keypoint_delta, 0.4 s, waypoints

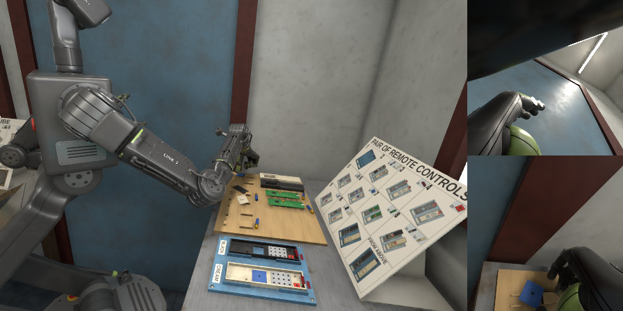R 72 404 947, -5 100 3, 57 1 82, 24, tips 16 20 106, 17 74 107, 6 44 74, -10 40 66, -21 39 59. L -366 172 928, 82 -49 29, 50 86 6, 96, tips 15 12 123, 21 -106 124, 4 -106 125, -13 -107 122, -28 -104 102. Base. Camera 435, 3 33 94, 100 -8 0

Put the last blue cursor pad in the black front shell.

R492519505499500497504499504t500500500i500500500m500500500r500500500l500500500 L500500500t500500500i500500500m500500500r500500500 B500500500
